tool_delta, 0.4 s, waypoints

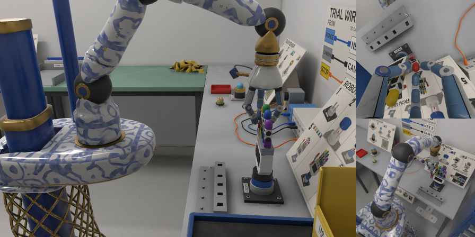R 218 326 805, -2 100 -1, 91 3 40, 25, tips 0 -20 147, 18 10 146, -18 10 147. Base. Camera 1311, -1 37 93, 100 4 0

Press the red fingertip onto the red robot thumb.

R516470455498500477524t500487500i510506500m490506500 B500500500
